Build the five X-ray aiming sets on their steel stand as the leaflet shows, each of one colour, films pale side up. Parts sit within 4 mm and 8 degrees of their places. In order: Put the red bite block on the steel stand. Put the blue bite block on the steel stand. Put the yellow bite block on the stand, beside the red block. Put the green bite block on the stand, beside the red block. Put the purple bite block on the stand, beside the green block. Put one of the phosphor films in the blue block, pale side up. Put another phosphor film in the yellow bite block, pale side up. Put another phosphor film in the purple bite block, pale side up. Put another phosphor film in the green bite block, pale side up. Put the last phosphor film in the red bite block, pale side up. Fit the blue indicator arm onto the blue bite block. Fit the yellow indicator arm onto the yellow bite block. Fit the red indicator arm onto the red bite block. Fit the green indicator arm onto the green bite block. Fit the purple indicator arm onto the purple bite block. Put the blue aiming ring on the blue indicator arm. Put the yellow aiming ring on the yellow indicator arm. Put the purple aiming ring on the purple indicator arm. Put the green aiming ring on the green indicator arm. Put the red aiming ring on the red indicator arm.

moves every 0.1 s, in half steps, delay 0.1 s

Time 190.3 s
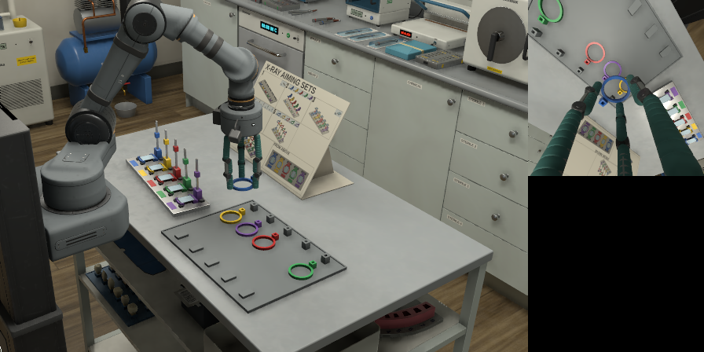C528 R488699628501600500417501444057e437598620

R414478609500502502500e428492536
R414480609e432496535
R414482611502502500500
R414484609
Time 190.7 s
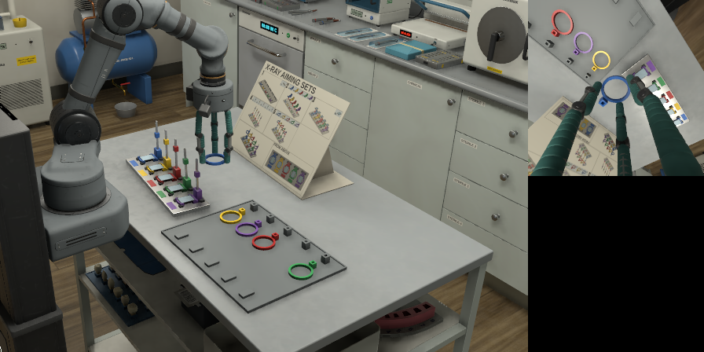C528 R466694655501600499416500446057e418596630

R418484608502502500500
R416486609502502502500
R414490611502502502500
R416492609502502500500
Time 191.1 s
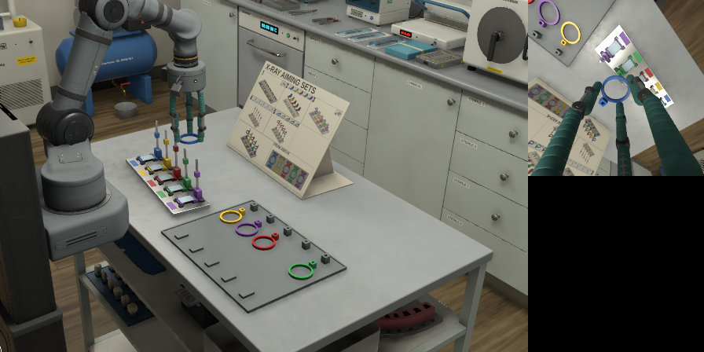C528 R450691675501600499415500447057e411596636

R416492609504502501500
R414494611504502501500e468528554
R416500607502502500500
R421510600502502500500
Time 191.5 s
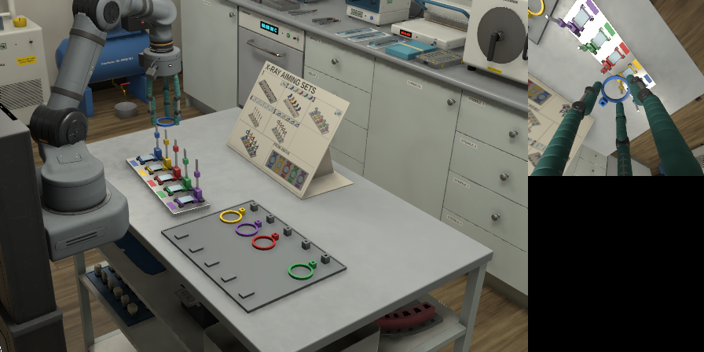C528 R429689702501600499414500449057e403603652

R437518586
R457526559504502503500
R479530531
R494520513
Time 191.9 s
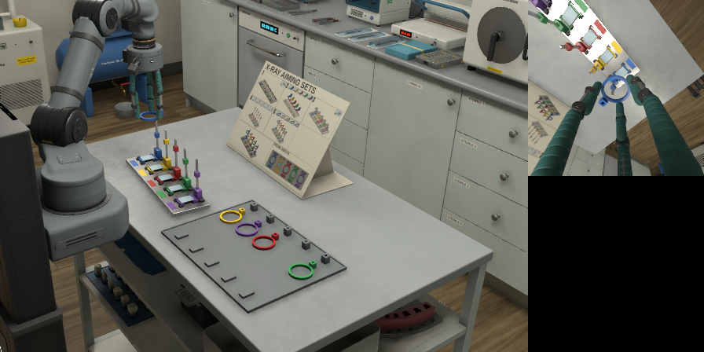C528 R418695716500600499413500451057e400609661

hold
hold
hold
R490506499
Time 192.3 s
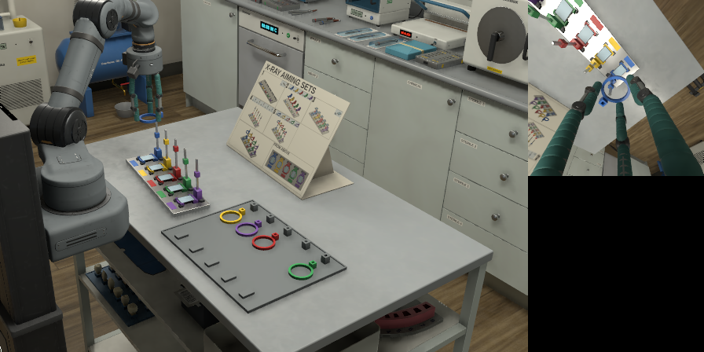C528 R418695716500600500413500451057e400609661

R480512499
R482508499
R494502499500502500504
hold
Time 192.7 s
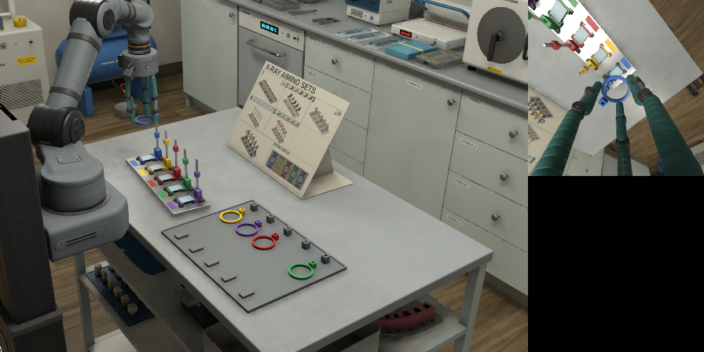C528 R415697716500600500413500451057e398610661

hold
hold
R498500500
hold
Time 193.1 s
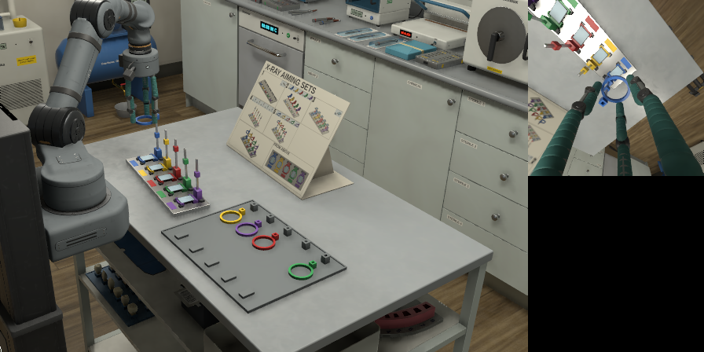C528 R415697716500600500413500451057e398609661

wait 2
R500502500
R500506500
R500508500
R500508500
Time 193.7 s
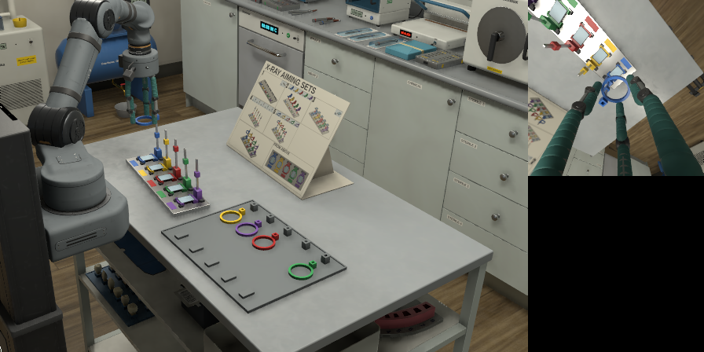C528 R415697716500600500413500451057e398610661

R500510500
R500510500
R500510500
R500512500
